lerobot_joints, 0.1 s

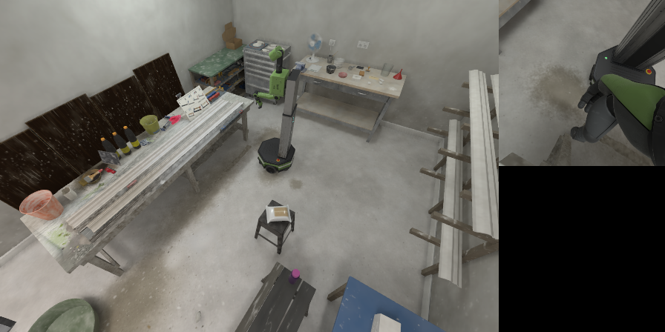R joints 1 11 87 -96 -166, 389 -306 709, 47 -31 -83, -85 10 -52, 38, tips 15 20 124, 21 73 125, 4 74 125, -12 74 121. Torso joints 747. Base. Camera -469 2058 2388, 26 -59 -76, -93 -36 -4
{"j1.pos": 1.2, "j2.pos": 10.9, "j3.pos": 87.3, "j4.pos": -96.2, "j5.pos": -165.8, "grip.pos": 40, "thumb_x.pos": 14.9, "thumb_y.pos": 20.4, "thumb_z.pos": 124.1, "index_x.pos": 20.9, "index_y.pos": 73.4, "index_z.pos": 125.2, "middle_x.pos": 3.8, "middle_y.pos": 73.8, "middle_z.pos": 125.3, "ring_x.pos": -12.2, "ring_y.pos": 74.3, "ring_z.pos": 121.3, "t1.pos": 747.5, "forward.pos": 0.0, "left.pos": 0.0, "turn_left.pos": 0.0}

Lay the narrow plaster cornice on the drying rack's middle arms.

{"j1.pos": 2.5, "j2.pos": 9.3, "j3.pos": 91.8, "j4.pos": -94.3, "j5.pos": -166.1, "grip.pos": 40, "thumb_x.pos": 14.9, "thumb_y.pos": 20.0, "thumb_z.pos": 124.2, "index_x.pos": 20.9, "index_y.pos": 73.4, "index_z.pos": 124.8, "middle_x.pos": 4.0, "middle_y.pos": 74.1, "middle_z.pos": 125.0, "ring_x.pos": -12.2, "ring_y.pos": 74.3, "ring_z.pos": 121.0, "t1.pos": 747.5, "forward.pos": 0.0, "left.pos": 0.0, "turn_left.pos": 0.0}
